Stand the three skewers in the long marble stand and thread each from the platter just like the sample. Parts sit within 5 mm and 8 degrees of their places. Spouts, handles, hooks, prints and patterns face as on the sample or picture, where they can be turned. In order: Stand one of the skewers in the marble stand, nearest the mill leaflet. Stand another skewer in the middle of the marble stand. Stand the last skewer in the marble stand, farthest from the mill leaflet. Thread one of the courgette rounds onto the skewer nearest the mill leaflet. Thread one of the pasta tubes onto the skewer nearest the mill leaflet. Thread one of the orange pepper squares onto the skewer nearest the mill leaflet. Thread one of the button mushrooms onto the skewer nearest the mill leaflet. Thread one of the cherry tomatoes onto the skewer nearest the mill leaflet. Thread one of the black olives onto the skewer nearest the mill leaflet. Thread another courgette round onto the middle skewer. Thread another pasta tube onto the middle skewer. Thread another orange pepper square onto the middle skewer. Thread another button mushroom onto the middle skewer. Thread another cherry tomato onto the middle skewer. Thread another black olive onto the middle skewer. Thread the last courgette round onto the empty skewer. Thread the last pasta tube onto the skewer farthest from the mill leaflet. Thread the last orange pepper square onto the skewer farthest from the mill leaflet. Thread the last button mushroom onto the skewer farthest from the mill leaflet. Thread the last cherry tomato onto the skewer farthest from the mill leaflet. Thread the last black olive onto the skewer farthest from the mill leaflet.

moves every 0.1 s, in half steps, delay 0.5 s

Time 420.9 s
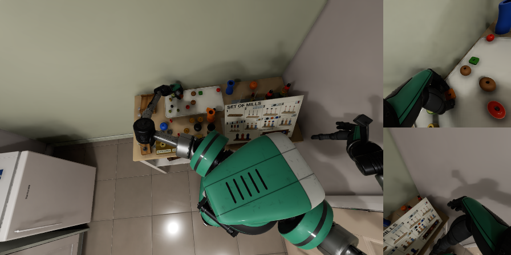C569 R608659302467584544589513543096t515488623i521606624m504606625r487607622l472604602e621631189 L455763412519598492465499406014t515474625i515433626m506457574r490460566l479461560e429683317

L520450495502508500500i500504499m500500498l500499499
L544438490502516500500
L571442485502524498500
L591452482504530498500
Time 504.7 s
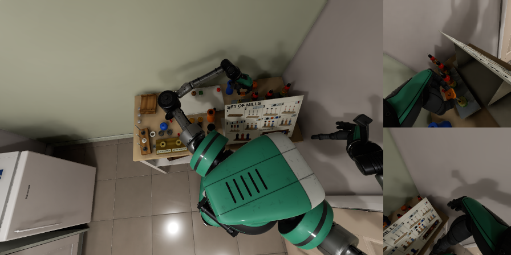C569 R608659302467584544589513543096t515488623i521606624m504606625r487607622l472604602e621631189 L553722386499600491400499497012t516473624i515436625m506455563r490457556l478459551e456684353

L500530502486500499500
L500530504484500501500
L500530504484500501500
L498532504484500499500
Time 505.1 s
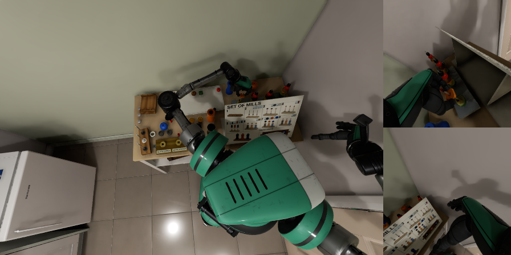C569 R608659302467584544589513543096t515488623i521606624m504606625r487607622l472604602e621631189 L553727386499600491400499497012t515473624i515436625m506455563r490457556l478459551e456685353

L498532504484500499500
L500530502488500501500
L500528502492500500500
L500518500
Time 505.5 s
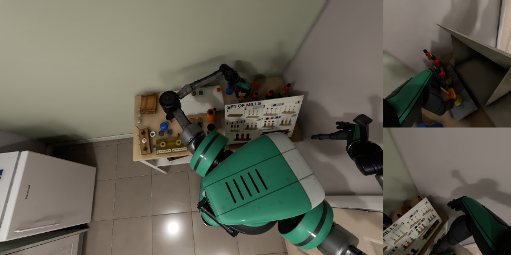C569 R608659302467584544589513543096t515488623i521606624m504606625r487607622l472604602e621631189 L553733386500598481400499497012t515473624i515436625m506455563r490457556l478459551e458687354

hold
hold
hold
L500504500
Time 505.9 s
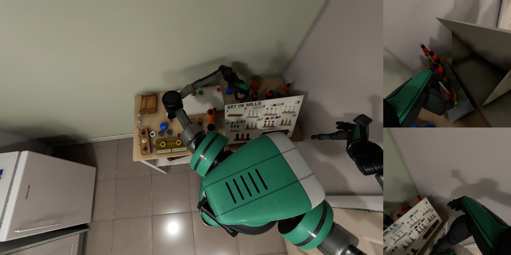C569 R608659302467584544589513543096t515488623i521606624m504606625r487607622l472604602e621631189 L552738387500596472400499497012t515473624i515436625m506455563r490457556l478459551e460688355

L500506502
L500506502
L500506500
hold
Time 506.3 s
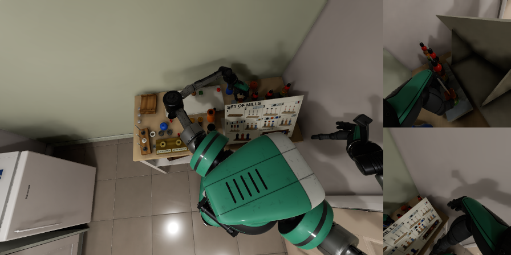C569 R608659302467584544589513543096t515488623i521606624m504606625r487607622l472604602e621631189 L552740386500596471400499497012t515473624i515436625m506455563r490457556l478459551e460689355

hold
L500502500t500494499i501506499
L500500500t500498500i500502500
Lt500501500i500499500
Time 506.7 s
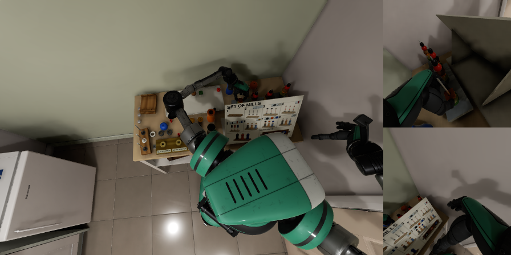C569 R608659302467584544589513543096t515488623i521606624m504606625r487607622l472604602e621631189 L552741387500596471400499497012t515473624i515436625m506455563r490457556l478459551e460689355

Lt500501500i500499500
Lt500502500i500498500
L500498502t500502500i500498500
L501492512t500506500i500493500m500500502r500501501l500501501
L499482526t500511500i500488500m500501506r500500503l501502503
L494462538502494504500t500509500r500501504l501502505e514484509
L488440539502486508500i500493500m500500506r500501503
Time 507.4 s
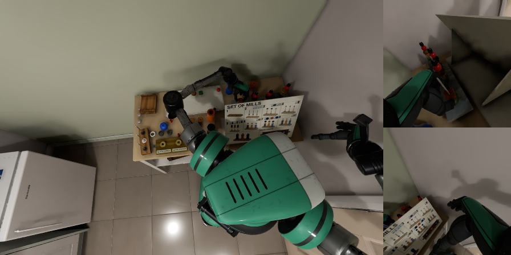C569 R608659302467584544589513543096t515488623i521606624m504606625r487607622l472604602e621631189 L552741386500596471400499497015t515475624i515434625m506455563r490457556l478459551e460689355

L479420523503478512500m500500506r500503504
L470412503501472516500r500502504l500500502
L462410492503468516500
L451418488505466516500r500500502l500500502
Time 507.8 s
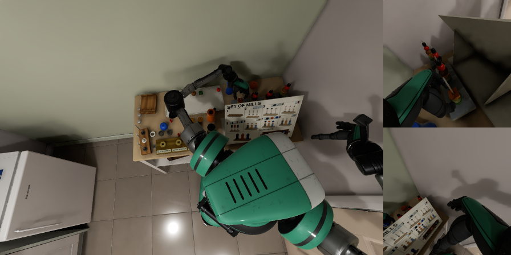C569 R608659302467584544589513543096t515488623i521606624m504606625r487607622l472604602e621631188 L552737391500596471400498495030t515484624i515423625m506456568r490458559l479461554e462688356

L441430487507466514500r500500502
L433440485509466512500l501500502
L425454483508466510500
L417466482508466506500
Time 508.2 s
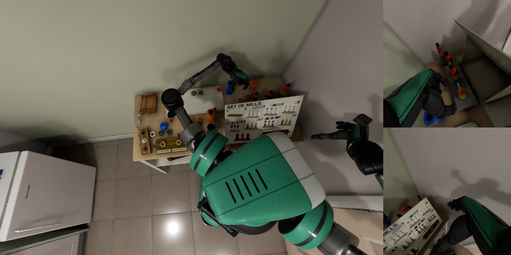C569 R608659302467584544589513543096t515488623i521606624m504606625r487607622l472604602e621631188 L547722394496596472403490479033t515486624i515420625m506456573r490460563l478461557e460684355

L409482482510466504500
L403496484510464502500e434516419
L401512488510466498500e440524409
L400526493510466494500
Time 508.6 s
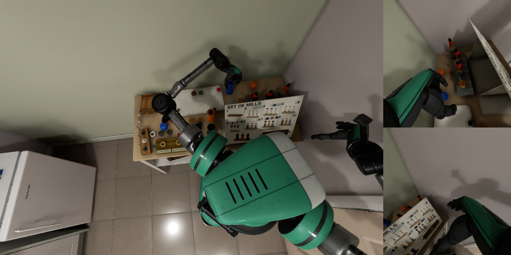C569 R608659302467584544589513543096t515488623i521606624m504606625r487607622l472604602e621631188 L534707391494597476413484454033t515486624i515420625m506456574r490460565l479461559e451681348

L402540498510466492500
L406552504507468488500
L415560514507468486500
L423568522505468484500e486520423
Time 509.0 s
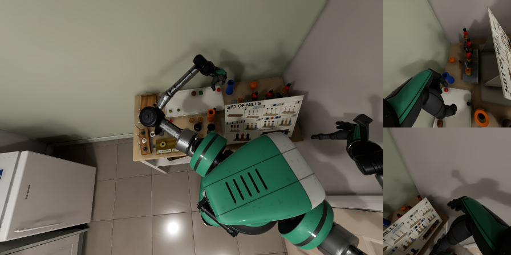C569 R608659302467584544589513543096t515488623i521606624m504606625r487607622l472604602e621631189 L512705387500599483430488430033t515486624i515420625m506456574r490460566l479461559e434684328

L433574531501468484500e494520448
L442576539501468482500e499514470
L454580548499468482500e500512490
L464578556497468480500e503512514
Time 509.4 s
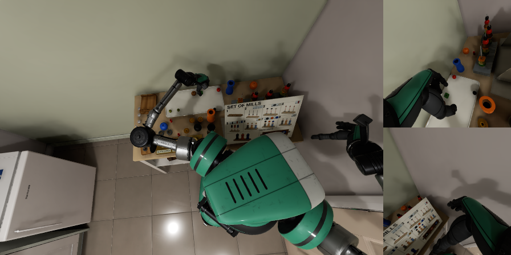C569 R608658302467584544589513543096t515488623i521606624m504606625r487607622l472604602e621631189 L494714388510599490446497416033t515486624i515420625m506456574r490460566l479461559e427687311

L477580563495470480500
L487578569493470480500
L497576570493472482500
L503570564493476486500
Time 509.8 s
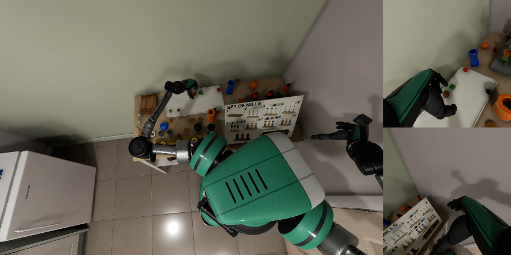C569 R608658302467584544589513543096t515488623i521606624m504606625r487607622l472604602e621631189 L481730395524597495468504405033t515486624i515420625m506456574r490460566l479461559e426690299

L504554544496484492500
L505536522498492496500
L502518506
hold
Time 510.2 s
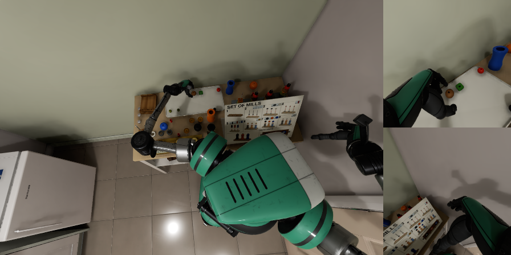C569 R608658302467584544589513543096t515488623i521606624m504606625r487607622l472604602e621632189 L477749410541591498492502400033t515486624i515420625m506456574r490460566l479461559e427692308

hold
hold
hold
hold
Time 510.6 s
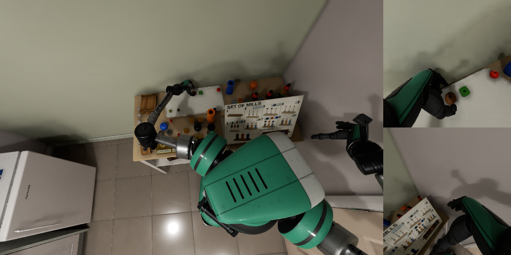C569 R608659302467584544589513543096t515488623i521606624m504606625r487607622l472604602e621632189 L477758416544590499500499400033t515486624i515420625m506456574r490460566l479461559e429692315

hold
L502514502500498498500t500495500i500505500
L502530502e504508508
L502532502t500495500i500505500
L500522502t500496500i500505500
L500512500t500496500i500505500
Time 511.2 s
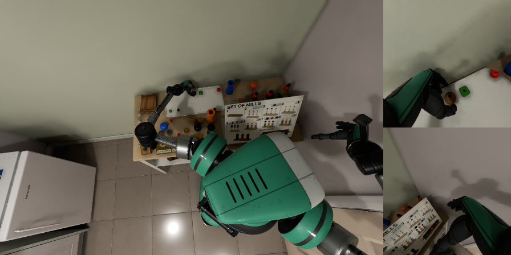C569 R608659302467584544589513543096t515488623i521606624m504606625r487607622l472604602e621631189 L477758416544590499500500400033t515486624i515420625m506456574r490460566l479461559e429691315

Li500505500
Lt500496500i500505500
Lt500496500i500505500
Lt500499500i500503500
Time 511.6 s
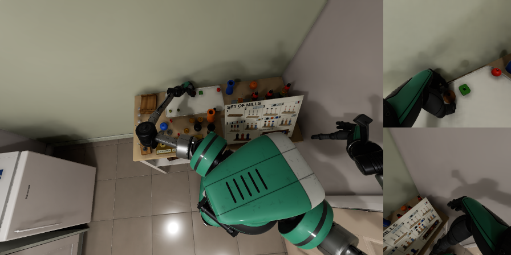C569 R608658302467584544589513543096t515488623i521606624m504606625r487607622l472604602e621631189 L478762416545589500500499400026t515482624i515425625m506456574r490460566l479461559e430692317

L500500500t500497499i501504499
L500488500t500496499i501505499m500500497r500499498l500500498
L502472498t500494499i500506499r500500497
L514450493502506502500i500505499m500500497r500500497l500500497
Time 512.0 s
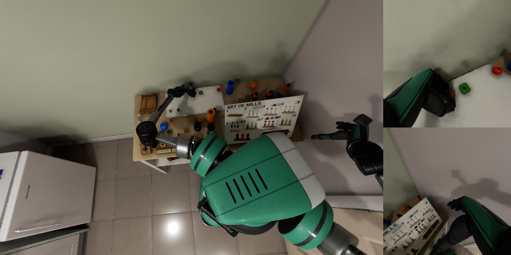C569 R608659302467584544589513543096t515488623i521606624m504606625r487607622l472604602e621631189 L478764416545589500500500400020t515478624i515430626m506456574r490460566l479461559e430692317

L529434487504512502500m500500497r500500497
L551430476504522504500r500499498l500499498
L571436469504530506500e500502498
L583440466502534508500e502502508
L585442468500534510500
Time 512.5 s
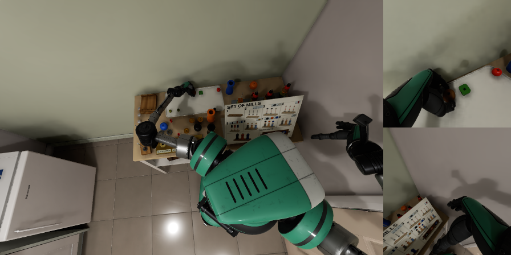C569 R608659302467584544589513543096t515488623i521606624m504606625r487607622l472604602e621631189 L478761416545589500501500400019t515478624i515432625m507456571r490460564l479461558e430692316

L587446468500534510500
L587448470498534508500
L589448472494534506500
L589450474494534506500
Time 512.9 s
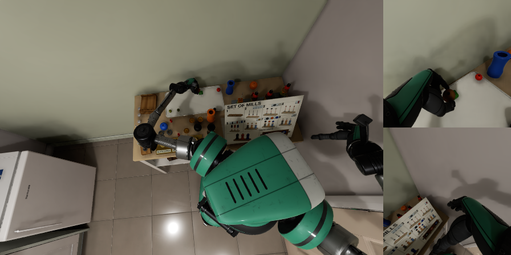C569 R608658302467584544589513543096t515488623i521606624m504606625r487607622l472604602e621631189 L488748412542591496486502401018t515477624i515432625m507456569r490459561l478460555e429691314

L591452474494534502500
L591452474494534498500
L591454474494532496500
L589454474494532494500
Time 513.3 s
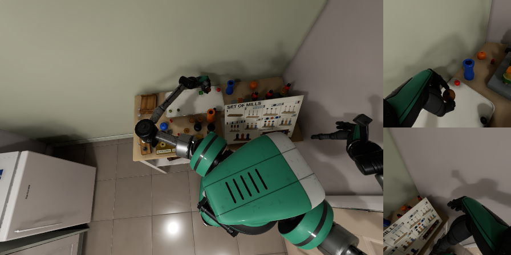C569 R608659302467584544589513543096t515488623i521606624m504606625r487607622l472604602e621631188 L506736405533593487462501408018t515477624i515432625m507456569r490459561l478460555e431689320

L585458476494530490500
L577460478495526486500
L555472483497518488500
L534482490498512492500
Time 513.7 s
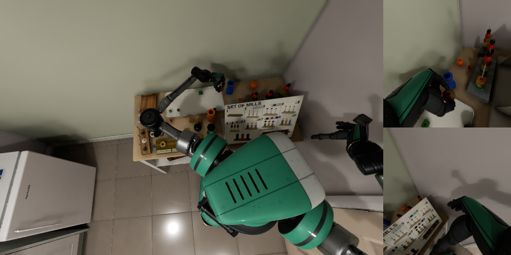C569 R608659302467584544589513543096t515488623i521606624m504606625r487607622l472604602e621631188 L527724398526593474438496422018t515477624i515432625m507456569r490459561l478460555e439685336

L514490495
L504496498
hold
L500500500500500498500
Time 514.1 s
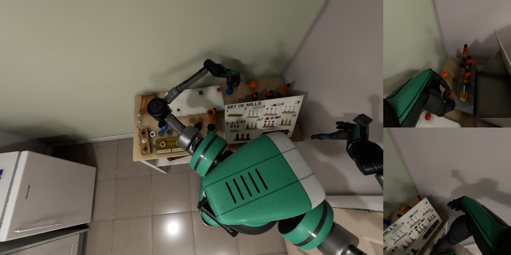C569 R608659302467584544590513543096t515488623i521606624m504606625r487607622l472604602e621631188 L543716394526591466424497435018t515477624i515432625m507456569r490459561l478460555e446682344

hold
hold
hold
L507502488
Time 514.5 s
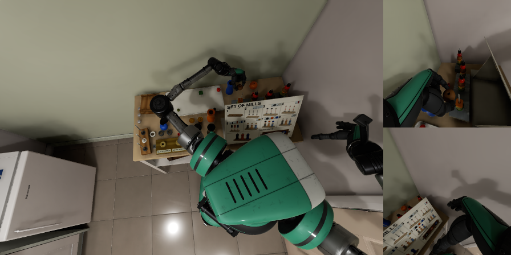C569 R608659302467584544589513543096t515488623i521606624m504606625r487607622l472604602e621631188 L548714392527589464420499440018t515477624i515432625m507456569r490459561l478460555e448681346

L519504477
L523506471
L521506473502498502500
L513508483
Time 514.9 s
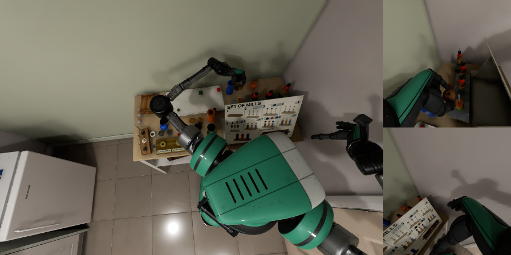C569 R608659302467584544589513543096t515488623i521606624m504606625r487607622l472604602e621631188 L548714392527589464420500440018t515477624i515432625m507456569r490459561l478460555e448681346

L506512494500500500500
L500514498
L500514500
L500514500
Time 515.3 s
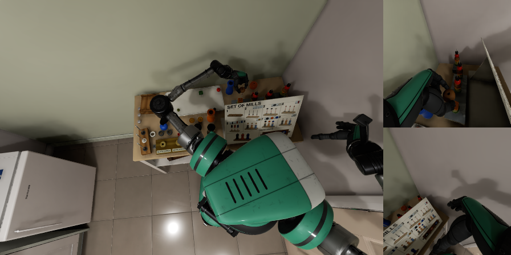C569 R608659302467584544589513543096t515488623i521606624m504606625r487607622l472604602e621631188 L551715388527589464420500440018t515477624i515432625m507456569r490459561l478460555e448681346

L500512500
L500508500
hold
hold
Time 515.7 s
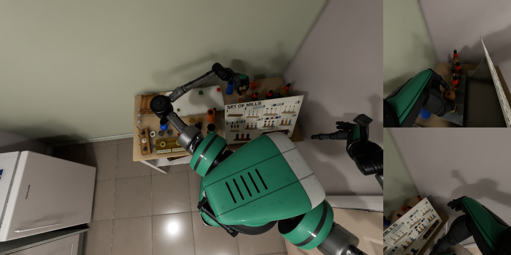C569 R608659302467584544589513543096t515488623i521606624m504606625r487607622l472604602e621631188 L552717386527589464421500439018t515477624i515432625m507456569r490459561l478460555e448682346

hold
L498502500
L498508500
L500514500
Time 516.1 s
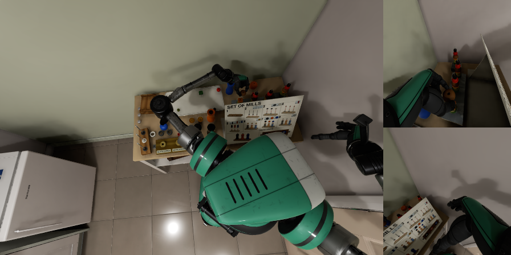C569 R608659302467584544589513543096t515488623i521606624m504606625r487607622l472604602e621631188 L553720386527589464421500439018t515477624i515432625m507456569r490459561l478460555e448682346

L500518500
L500522500
L500524500
L500526498
L500526498
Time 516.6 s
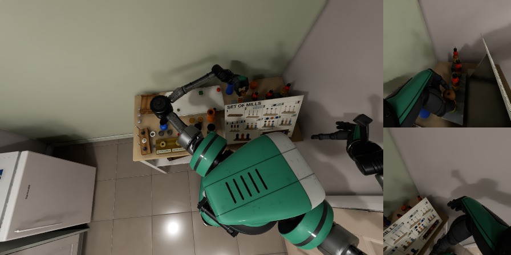C569 R608659302467584544589513543096t515488623i521606624m504606625r487607622l472604602e621631188 L552721386527589464421500439018t515477624i515432625m507456569r490459561l478460555e448682346

L500526500
L500526500
L500526500
L500526500
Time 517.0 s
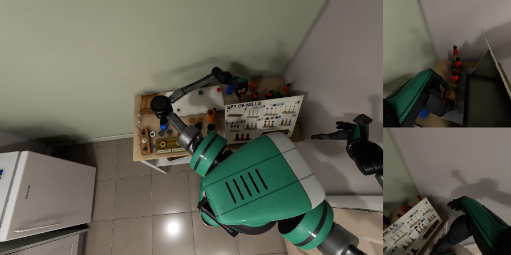C569 R608659302467584544589513543096t515488623i521606624m504606625r487607622l472604602e621631188 L552725386527589464421500439018t515477624i515432625m507456569r490459561l478460555e448683346

L498526500
L498526500
L500526500
L500524500
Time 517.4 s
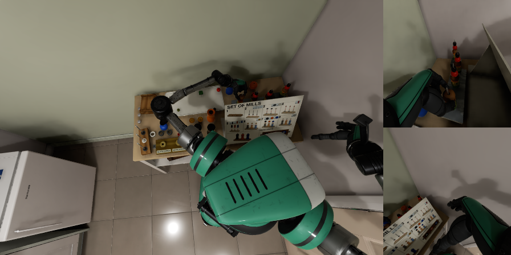C569 R608659302467584544589513543096t515488623i521606624m504606625r487607622l472604602e621631188 L552731386527589464421500439018t515477624i515432625m507456569r490459561l478460555e448684346

L500516500
hold
hold
hold
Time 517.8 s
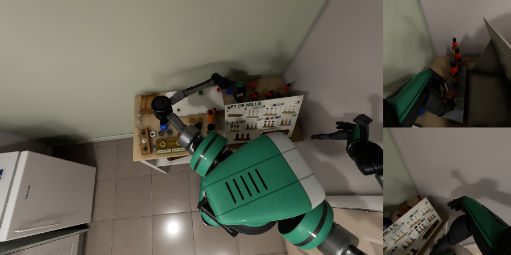C569 R608659302467584544589513543096t515488623i521606624m504606625r487607622l472604602e621631188 L552736386527589464421500439018t515477624i515432625m507456569r490459561l478460555e448684346

Lt500498500i500502500
L498500500t501500500i500501500
Lt500501500i500499500
Lt500502500i500498500
L492494510t500502500i500497500
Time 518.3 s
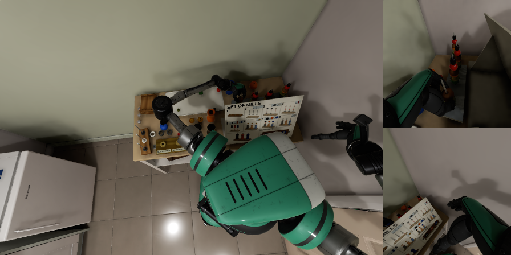C569 R608659302467584544589513543096t515488623i521606624m504606625r487607622l472604602e621631188 L552739386527589464421500439017t516477624i515432625m507456569r490459561l478460555e448684346

L481490521500498500500t500503500i500497500
L461488534500490500500t500507500i500492500m500500502r500500502l500500502
L446490537502484500500t499505500m500500504
L439502527502474500500m500500504r500500502
L443516513502466502500m500500503r500500502l500500502
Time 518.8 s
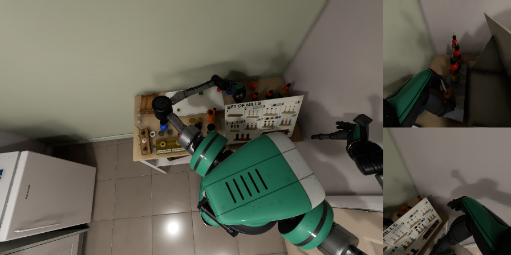C569 R608659302467584544589513543096t515488623i521606624m504606625r487607622l472604602e621631188 L552739386527589464420500439020t516478624i515430625m507456569r490459561l478460555e448684346

L446522508500462502500m500500502r500500502
L451522512500462500500r500500502
L453522520502464500500l501500501
L457524528502464500500
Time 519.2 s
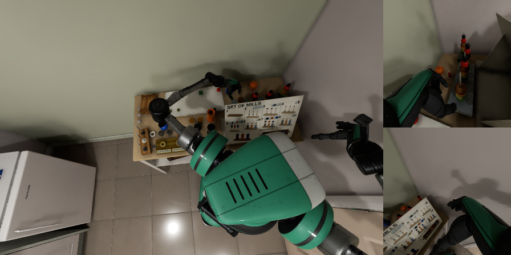C569 R608659302467584544589513543096t515488623i521606624m504606625r487607622l472604602e621631188 L543737393530590468426500433029t515484624i515423626m507456571r490459563l478460557e445684343

L464524536500462500500l501501501
L468526542500462500500
L472526551500462500500
L479526559500462498500
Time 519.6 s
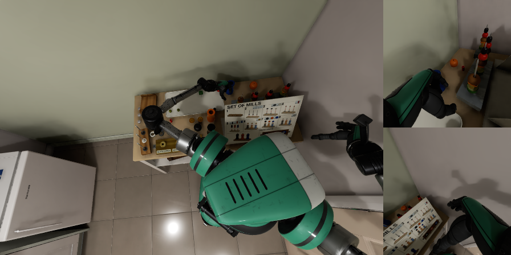C569 R608659302467584544589513543096t515488623i521606624m504606625r487607622l472604602e621631188 L530742397538590479450501413030t515485624i515422626m507456574r490459565l478460559e437684332

L485528567500462498500
L491530568498466500500
L496532550498476500500
L499530526500488500500
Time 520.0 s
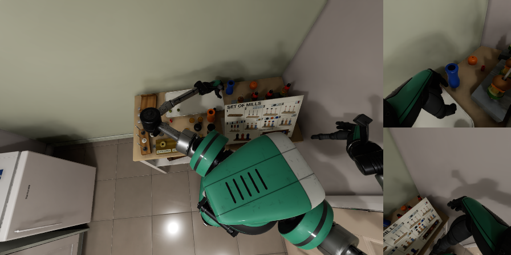C569 R608659302467584544589513543096t515488623i521606624m504606625r487607622l472604602e621631188 L523748406542590490476501403030t515485624i515422626m507456574r490459566l479461560e436684331

L500518508
hold
hold
hold
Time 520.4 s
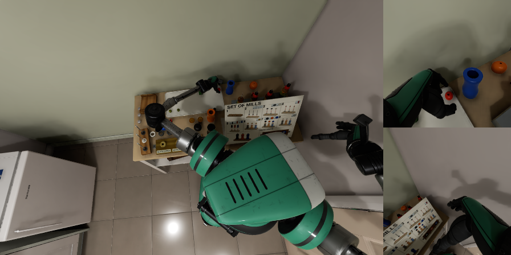C569 R608659302467584544590513543096t515488623i521606624m504606625r487607622l472604602e621631188 L521753419544590499497500400030t515485624i515422626m507456574r490459566l479461560e440685337

hold
hold
hold
L498516500t500495500i500505500
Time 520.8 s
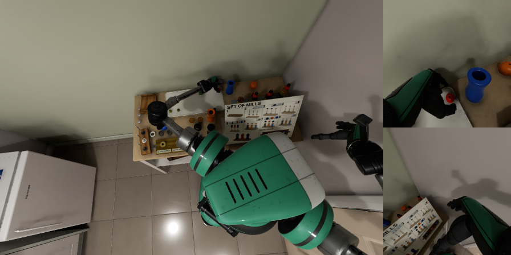C569 R608659302467584544589513543096t515488623i521606624m504606625r487607622l472604602e621631188 L521756420544590500500500400030t515485624i515422626m507456574r490459566l479461560e442686339

L498530502
L500532502t500495500i500505500
L502522502t500496500i500506500
L500512500500498500500t500496500
L500504498t500496500i500506500
Lt500496500i500506500
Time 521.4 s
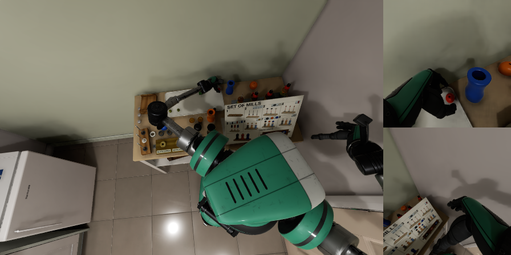C569 R608659302467584544589513543096t515488623i521606624m504606625r487607622l472604602e621631188 L520759420544590500500500400027t515482624i515424626m507456574r490459566l479461560e443686340

Lt500496500i500506500
Lt500496500i500506500
Lt500497499i500504499
Lt500495499i501505498m500500497r500500498l500500498
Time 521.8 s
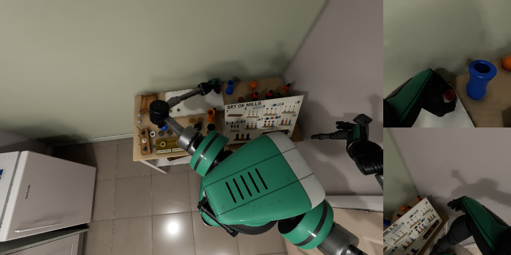C569 R608659302467584544589513543096t515488623i521606624m504606625r487607622l472604602e621631188 L521763421544590501501500400019t515477624i515431626m507456574r490459566l479461560e444687341

L500496500t500492498i501507498r500500497
L500486500t500492499m500500497l500500497
L500470498500502500500t500493499m500500497r500500497
L502446490500506500500
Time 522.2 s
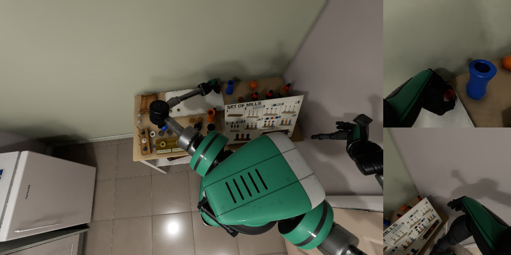C569 R608659302467584544589513543096t515488623i521606624m504606625r487607622l472604602e621631188 L521763421544590501501500400014t515475625i515435626m507456574r490459566l479461560e444686341

L503428478500514500500t501494499m500500497r500499498l500499498
L510420463500524500500
Re500500500 L516424451500532502500e477500469
L524428449500536502500
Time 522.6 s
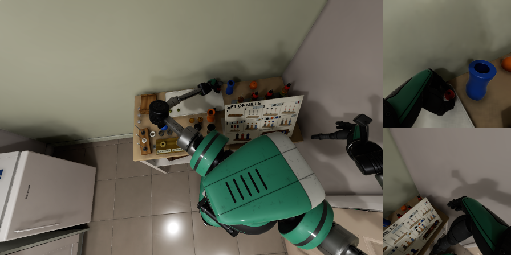C569 R608659302467584544589513543096t515488623i521606624m504606625r487607622l472604602e621631188 L521761421544590501501500400013t515474624i515436626m507456571r490460563l479461557e443686340

L532432453500538500500
L536438456498538500500
L542440458498536500500
L546444462498536500500
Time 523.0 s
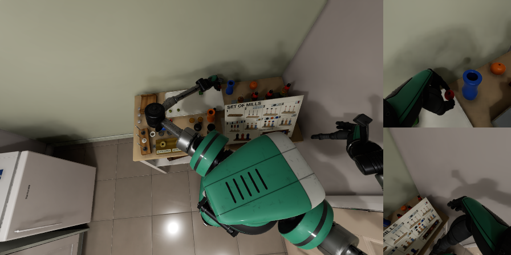C569 R608659302467584544589513543096t515488623i521606624m504606625r487607622l472604602e621631188 L522746415544590495488500401013t515474625i515436626m507456568r490459561l478460555e438685334

L546448466498536500500
L547450470500536500500
L547454472500538500500
L547458474498538498500
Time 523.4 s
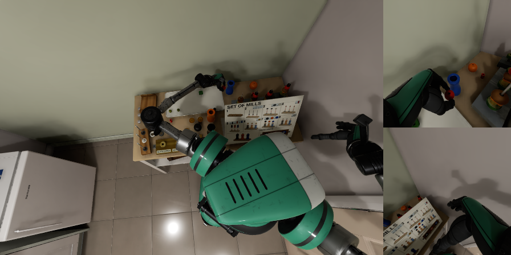C569 R608659302467584544589513543096t515488623i521606624m504606625r487607622l472604602e621631188 L528734406541590485465500406013t515474625i515436626m507456567r490459561l478460555e437684333

L543462476498534498500
L535470480498528498500
L523480485498520498500
L512488491500512500500
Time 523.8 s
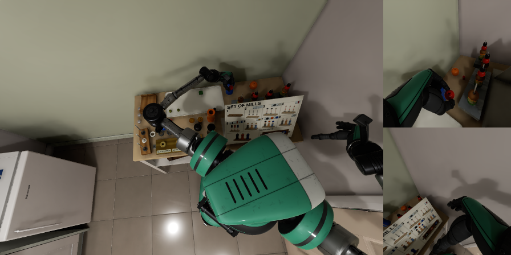C569 R608659302467584544589513543096t515488623i521606624m504606625r487607622l472604602e621631188 L537722398535590475442500418013t515474625i515436626m507456567r490459561l478460555e440684337

L504496498500504500500
hold
hold
hold
